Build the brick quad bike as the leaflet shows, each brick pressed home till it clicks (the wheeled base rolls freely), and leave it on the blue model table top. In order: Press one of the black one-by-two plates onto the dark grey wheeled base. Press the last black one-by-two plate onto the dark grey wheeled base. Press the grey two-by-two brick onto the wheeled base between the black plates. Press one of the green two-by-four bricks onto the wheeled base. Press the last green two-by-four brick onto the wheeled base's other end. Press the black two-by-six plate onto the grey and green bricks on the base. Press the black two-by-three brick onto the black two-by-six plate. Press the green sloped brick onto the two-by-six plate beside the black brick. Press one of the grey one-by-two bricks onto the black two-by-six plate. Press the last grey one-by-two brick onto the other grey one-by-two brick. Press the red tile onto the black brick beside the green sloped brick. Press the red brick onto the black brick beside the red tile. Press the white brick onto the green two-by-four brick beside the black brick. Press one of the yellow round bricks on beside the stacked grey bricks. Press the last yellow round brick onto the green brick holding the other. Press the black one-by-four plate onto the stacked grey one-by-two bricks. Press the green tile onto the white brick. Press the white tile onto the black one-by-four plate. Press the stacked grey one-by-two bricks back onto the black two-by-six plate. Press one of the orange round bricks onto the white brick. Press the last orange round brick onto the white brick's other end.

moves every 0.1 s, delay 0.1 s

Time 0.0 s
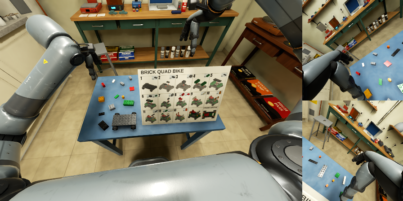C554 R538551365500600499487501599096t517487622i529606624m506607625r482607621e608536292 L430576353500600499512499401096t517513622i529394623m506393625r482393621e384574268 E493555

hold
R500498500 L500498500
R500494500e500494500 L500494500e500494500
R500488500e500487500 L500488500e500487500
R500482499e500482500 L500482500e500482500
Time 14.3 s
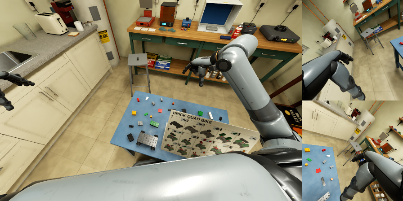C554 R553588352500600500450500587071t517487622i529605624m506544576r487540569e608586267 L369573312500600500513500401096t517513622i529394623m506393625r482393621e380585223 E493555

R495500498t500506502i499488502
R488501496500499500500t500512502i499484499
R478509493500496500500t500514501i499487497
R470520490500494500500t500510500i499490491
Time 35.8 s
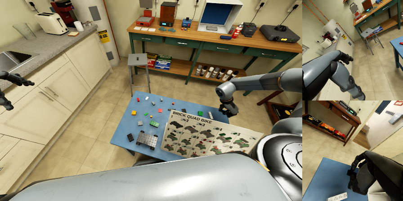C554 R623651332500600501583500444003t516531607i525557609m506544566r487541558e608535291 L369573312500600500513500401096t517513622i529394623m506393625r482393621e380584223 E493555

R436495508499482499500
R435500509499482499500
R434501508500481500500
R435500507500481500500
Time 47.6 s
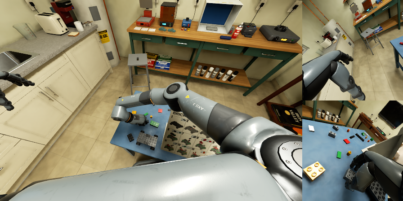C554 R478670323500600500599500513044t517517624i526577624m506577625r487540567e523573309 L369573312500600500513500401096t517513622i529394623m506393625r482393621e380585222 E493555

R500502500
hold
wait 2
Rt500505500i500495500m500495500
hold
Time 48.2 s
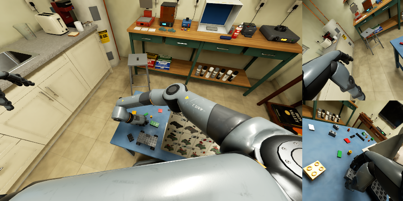C554 R478671323500600500599500513044t517517624i526577624m506577625r487540567e522573308 L369573312500600500513500401096t517513622i529394623m506393625r482393621e380585222 E493555

Rt500505500m500495500
Rt500504500i500496500m500495500
Rt500504500i500496500m500495500
Rt500504500i500496500m500495500
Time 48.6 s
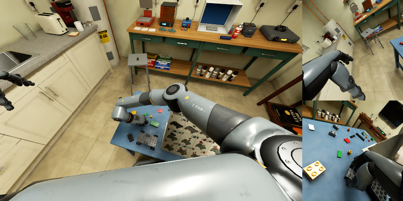C554 R478671323500600500599500513033t517522624i526572624m506571625r487540567e522573308 L369573312500600500513500401096t517513622i529394623m506393625r482393621e380585222 E493555

Rt500499500i500496500m500499500
Rt500505499i500498500m500497499r500500499
Rt501517496i499493498m500492497r500500497
Rt503529491i499489497m500487495
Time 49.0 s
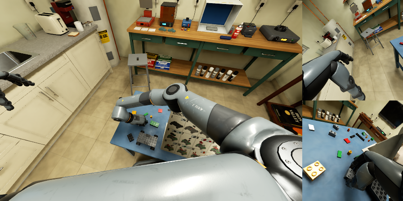C554 R478671323500600500599500513030t517522624i525568625m506568625r487540567e522573308 L369573312500600500513500401096t517513622i529394623m506393625r482393621e380585222 E493555

R500496500t503531489i499486496m500486494r500500497
R500488500t504531489i499485496m500484494r500500497
R503480495500501500500r500500497
R507474486500504500500r500500497e516489512
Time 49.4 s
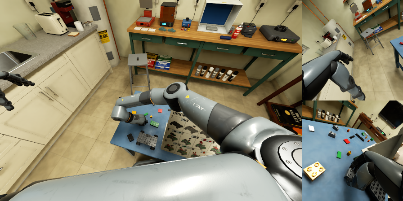C554 R478669323500600500599500513026t516526623i525568625m506568624r487540563e523572309 L369573312500600500513500401096t517513622i529394623m506393625r482393621e380585222 E493555

R512474473500511500500i499485495r500500497e521494511
R518480460500520500500
R522486452500524500500r500501497
R521490454499522500500
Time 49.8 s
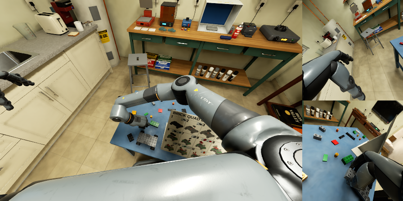C554 R483658312499600501600501497026t517526623i525568624m506567625r487540560e532569313 L369573312500600500513500401096t517513622i529394623m506393625r482393621e380585223 E493555

R518495461499518499500
R514501470499512499500r500501499
R509505480499507499500
R504508490
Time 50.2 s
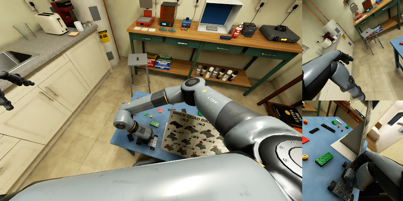C554 R490656295500600501596500472026t517526623i525568624m506567625r487542557e541572314 L369573312500600500513500401096t517513622i529394623m506393625r482393621e380585223 E493555

R501507497
R500506499
hold
hold
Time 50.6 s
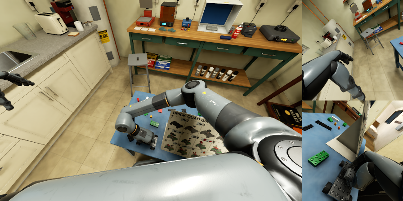C554 R491658293500600500595500469026t517526623i525568624m506567625r487542557e541574313 L369573312500600500513500401096t517513622i529394623m506393625r482393621e380585223 E493555

R500500500
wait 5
R500503500500499500500
R500505500500498500500
R500505500
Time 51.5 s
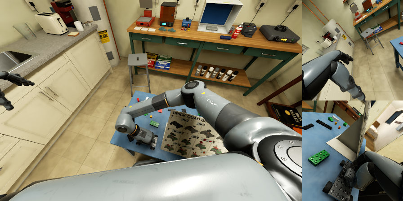C554 R491660293500600500595500470026t517526623i525568624m506567625r487542557e541575313 L369573312500600500513500401096t517513622i529394623m506393625r482393621e380585223 E493555

R500503500
R500502500
R500502500
R500503500
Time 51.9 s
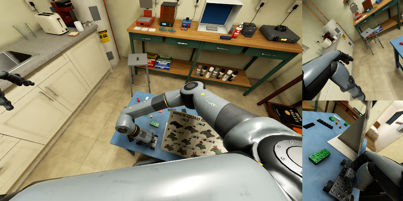C554 R491661293500600500596500471026t517526623i525568624m506567625r487542557e540575313 L369573312500600500513500401096t517513622i529394623m506393625r482393621e380585223 E493555

hold
R501502500
hold
R500502500
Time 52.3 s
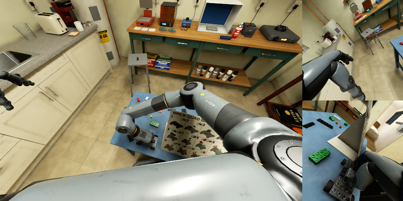C554 R491662293501600500596499471026t516526623i525567624m506567625r487542557e540576312 L369573312500600500513500401096t517513622i529394623m506393625r482393621e380585223 E493555

R500502500
hold
hold
R500500500
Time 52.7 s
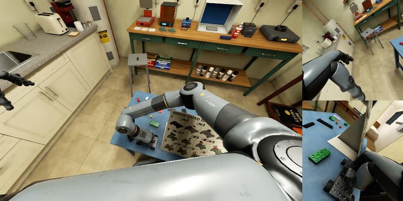C554 R491662293501600500596499471026t517525623i525567624m506567624r487542557e540576312 L369573312500600500513500401096t517513622i529394623m506393625r482393621e380585223 E493555

R500498500
R501498500501499500500
hold
hold
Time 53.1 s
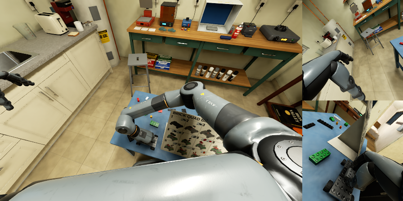C554 R491661293501600501596500472026t517525623i525567624m506567625r487542557e540575312 L369573312500600500513500401096t517513622i529394623m506393625r482393621e380585223 E493555

R500501500
hold
R500502499
R500502500
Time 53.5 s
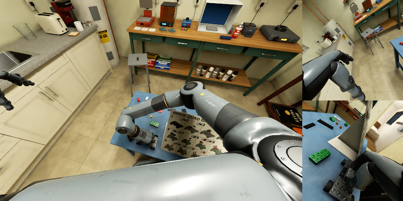C554 R491661293501600501596500472026t517525623i525567624m506567625r487542557e540575312 L369573312500600500513500401096t517513622i529394623m506393625r482393621e380585223 E493555

R500502500
hold
hold
R500500500
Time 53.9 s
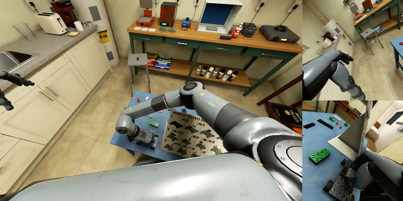C554 R491662293501600501596499472026t517525623i525567624m506567624r487542557e540575312 L369573312500600500513500401096t517513622i529394623m506393625r482393621e380585223 E493555

R501499500
R501498500
R501498500500501500500
hold
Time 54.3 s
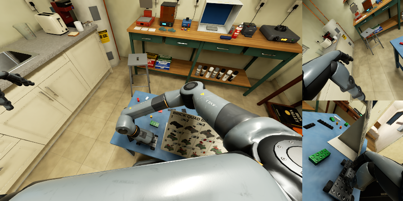C554 R491661293501600501596500472026t517525623i525567624m506567625r487542557e540575312 L369573312500600500513500401096t517513622i529394623m506393625r482393621e380585223 E493555

R500499500
hold
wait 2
R500500499499499500500
hold
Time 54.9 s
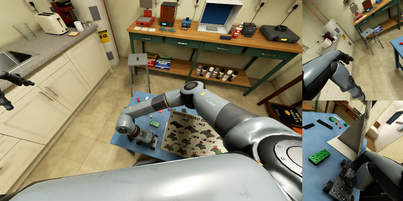C554 R491661293501600500596499471026t517525623i525567624m506567625r487542557e540575313 L369573312500600500513500401096t517513622i529394623m506393625r482393621e380585223 E493555

R500501500
hold
R500501500
R500502500
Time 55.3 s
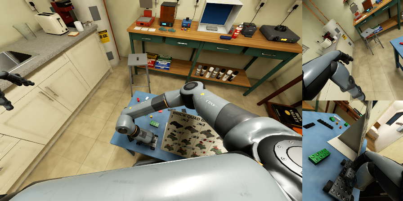C554 R491661292501600500596499472026t517525623i525567624m506567625r487542557e540575312 L369573312500600500513500401096t517513622i529394623m506393625r482393621e380585223 E493555

hold
R500502500
hold
hold
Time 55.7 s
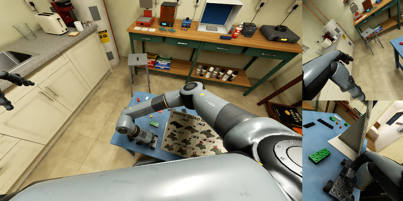C554 R491662293501600500596499472026t517525623i525567624m506567624r487542557e540576312 L369573312500600500513500401096t517513622i529394623m506393625r482393621e380585223 E493555

R501503500
R501506500
R500509500
R500510500
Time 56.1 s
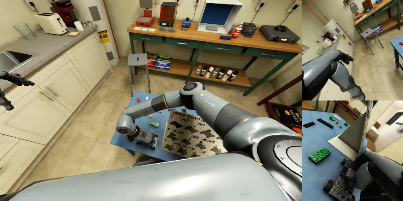C554 R491663293501600500596499472026t517526623i525567624m506567624r487542557e540576312 L369573312500600500513500401096t517513622i529394623m506393625r482393621e380585223 E493555

hold
hold
hold
R500503500t502522493i499490497m500489496
R501499500t501506498i500497499m500497499
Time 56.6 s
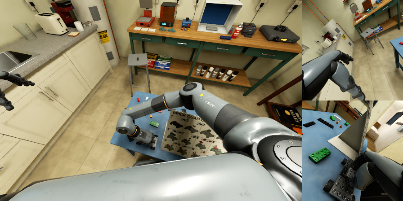C554 R491663293501600500596499472026t517526623i525568624m506567624r487542557e539576312 L369573312500600500513500401096t517513622i529394623m506393625r482393621e380585223 E493555

R500498500t500499500i500501500m500501500
R500497500t500499500i500501500m500501500
R500492499t500499500i500502500m500502500
R500487499t500499500i500502500m500502500
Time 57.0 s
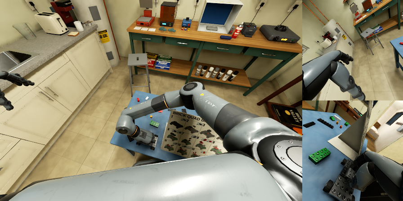C554 R491662292501600500596499472030t517523623i526569624m506569625r487542557e540576312 L369573312500600500513500401096t517513622i529394623m506393625r482393621e380584222 E493555

R500486500t500494500i501506500m500506500r500499502
R500488500t500495500r500499505
R500490500i500503500r500498506
R500492500r500499506
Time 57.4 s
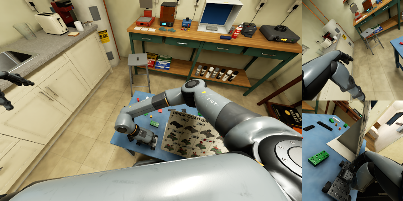C554 R491657292501600500596499472039t516519623i526574624m506574625r487541559e541573314 L369573312500600500513500401096t517513622i529394623m506393625r482393621e380584223 E493555

Rr500499505
hold
Rr500500502
R500500500i500501500
